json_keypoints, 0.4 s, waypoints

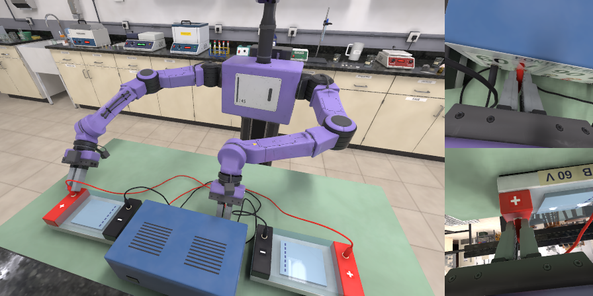R 735 -440 86, 75 19 -63, -25 97 0, 11. L 658 55 54, 54 5 -84, 11 -99 1, 11. Base. Camera 974 177 583, -75 -29 -59, -37 93 1
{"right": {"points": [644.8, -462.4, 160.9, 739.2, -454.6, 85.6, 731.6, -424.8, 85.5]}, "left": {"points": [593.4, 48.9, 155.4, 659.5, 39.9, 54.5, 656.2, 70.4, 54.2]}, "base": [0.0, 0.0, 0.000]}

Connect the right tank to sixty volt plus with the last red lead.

{"right": {"points": [648.9, -462.0, 148.7, 739.2, -448.7, 70.2, 734.1, -429.4, 70.2]}, "left": {"points": [601.5, 49.7, 153.7, 668.5, 46.6, 53.6, 666.2, 66.5, 53.5]}, "base": [0.1, 0.0, 0.000]}
